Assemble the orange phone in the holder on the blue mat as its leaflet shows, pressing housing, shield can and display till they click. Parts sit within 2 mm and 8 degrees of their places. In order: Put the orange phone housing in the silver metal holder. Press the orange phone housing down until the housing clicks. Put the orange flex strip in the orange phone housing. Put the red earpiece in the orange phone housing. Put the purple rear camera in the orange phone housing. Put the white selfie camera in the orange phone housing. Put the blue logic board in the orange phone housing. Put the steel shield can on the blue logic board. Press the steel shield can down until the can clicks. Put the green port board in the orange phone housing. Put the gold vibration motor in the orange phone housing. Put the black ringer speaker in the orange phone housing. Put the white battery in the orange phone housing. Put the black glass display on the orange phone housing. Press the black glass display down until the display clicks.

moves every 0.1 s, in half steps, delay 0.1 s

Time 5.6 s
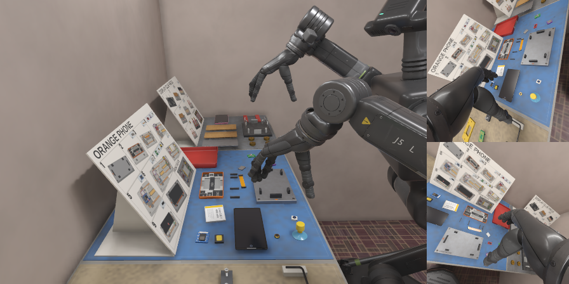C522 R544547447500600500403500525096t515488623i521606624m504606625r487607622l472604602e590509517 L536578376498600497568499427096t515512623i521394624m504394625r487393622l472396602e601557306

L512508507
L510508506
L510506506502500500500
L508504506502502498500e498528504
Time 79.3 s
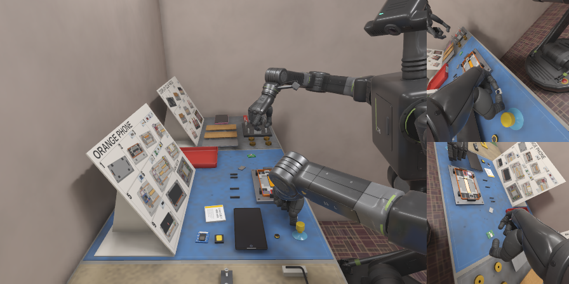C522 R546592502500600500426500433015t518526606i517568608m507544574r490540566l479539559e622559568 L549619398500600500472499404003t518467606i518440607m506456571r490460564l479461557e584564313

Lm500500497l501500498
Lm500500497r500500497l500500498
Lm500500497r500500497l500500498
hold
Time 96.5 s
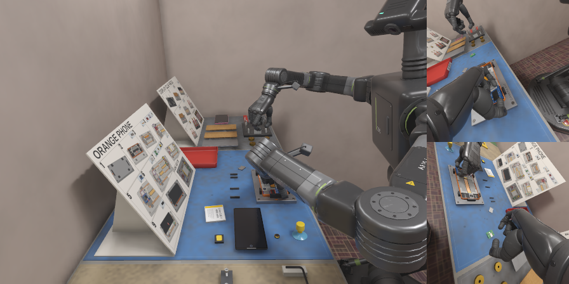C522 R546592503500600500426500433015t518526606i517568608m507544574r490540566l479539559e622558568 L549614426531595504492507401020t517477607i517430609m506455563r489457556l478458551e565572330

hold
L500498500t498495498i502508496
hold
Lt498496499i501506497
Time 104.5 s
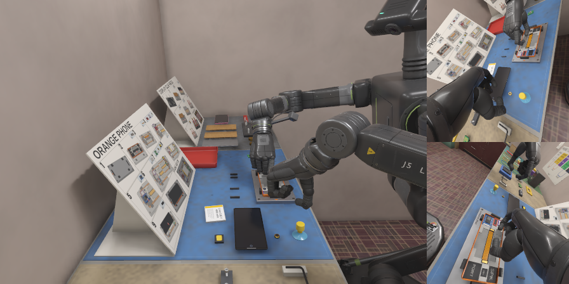C522 R542608435509599493485494401012t518528607i517565608m507545562r490542556l478542551e581571529 L540592378500600500567500426014t517474606i517433607m506456574r490460566l478461560e608553304

R528510451496482496500
R520512467
R513508481
hold
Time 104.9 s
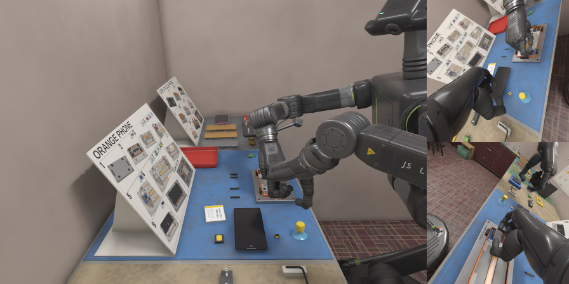C522 R547611425512599492495493400012t518528607i517565608m507545562r490542556l478542551e578574521 L540592378500600500567500426014t517474606i517433607m506456574r490460566l478461560e608553304

hold
hold
R500504502500500494500
R500508502500500490500
R500510500500500492500
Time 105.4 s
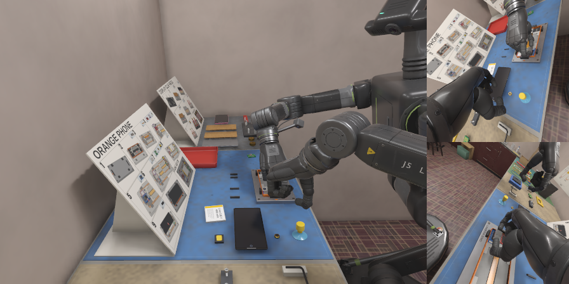C522 R548612425513599492495493400012t518528607i517565608m507545562r490542556l478542551e578575520 L540592378500600500567500426014t517474606i517433607m506456574r490460566l478461560e608553304

R502508500
R502506502
R502504502
hold
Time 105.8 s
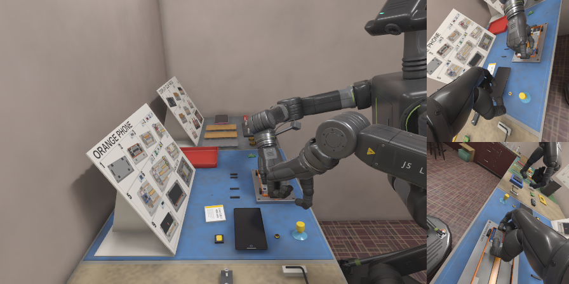C522 R548614425517598492495493400012t518528607i517565608m507545562r490542556l478542551e578576519 L540592378500600500567500426014t517474606i517433607m506456574r490460566l478461560e608553304

hold
R504500500
R504500498
hold
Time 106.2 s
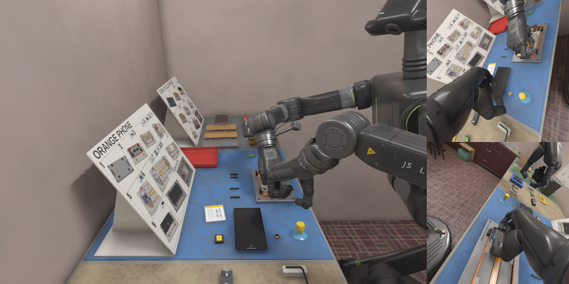C522 R548614425517598492495493400012t518528607i517565608m507545562r490542556l478542551e578577519 L540592378500600500567500426014t517474606i517433607m506456574r490460566l478461560e608553304

R504498500
Re496492498
Rt499504498i501494497
R502498500t500501499i500498499
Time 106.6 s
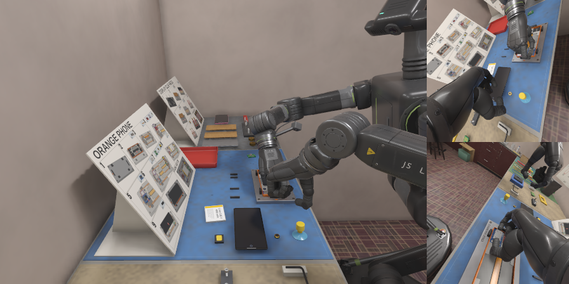C522 R548614424517598492495493400012t518528607i517565608m507545562r490542556l478542551e578576519 L540592378500600500567500426014t517474606i517433607m506456574r490460566l478461560e608553304

R502498500500500500500t500499500i500501500
Rt500498500
Rt500497500i500502500
Rt500498500i500502500
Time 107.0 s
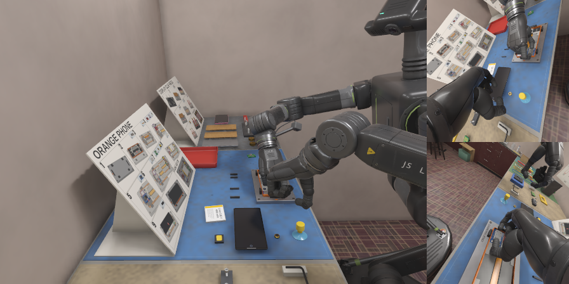C522 R548614424517598492495493400014t518527607i517566608m507545562r490542556l478542551e578576519 L540592378500600500567500426014t517474606i517433607m506456574r490460566l478461560e608553304

hold
R502498502i500502500
R502498504
hold
hold
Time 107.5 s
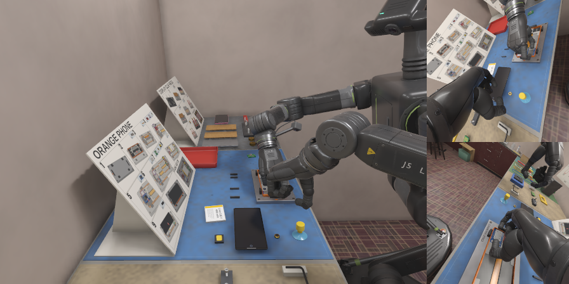C522 R548614425517598492495493400017t518525607i517568608m507545562r490542556l478542551e578576519 L540592378500600500567500426014t517474606i517433607m506456574r490460566l478461560e608553304

Ri500499500
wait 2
R502494500
R502490500500498502500t500503500i500497500m500499512r500498510l500497509
R502490500500490506500t500505500i500494500
R502494500500482510500t500505500
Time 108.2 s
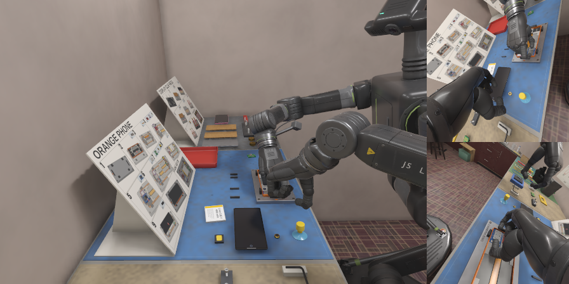C522 R548613424516598493496493400014t518526607i517566608m507543568r490541561l479539555e578575519 L540592378500600500567500426014t517474606i517433607m506456574r490460566l478461560e608553304

R500498500499478512500i501494500
R500498500499476514500t500502500i501494500
R500498500501476514500t500502500i501494500
R502496500501476514500t500503500i501494500
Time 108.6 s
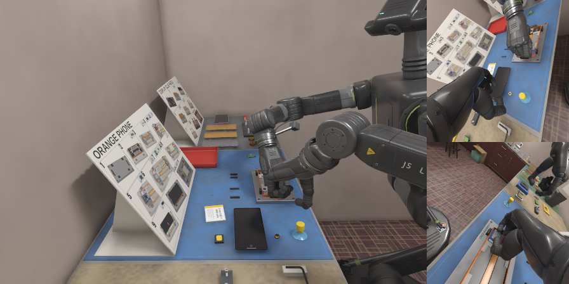C522 R547613424509599494512493401006t518531607i518558609m507544574r490540566l478539560e577575517 L540592378500600500567500426014t517474606i517433607m506456574r490460566l478461560e608553304

R500496500501476514500t500504500i501494499
R500498500499476514500t500504500
R500500500t500504499i500497499
R502502502500494504500t500504500
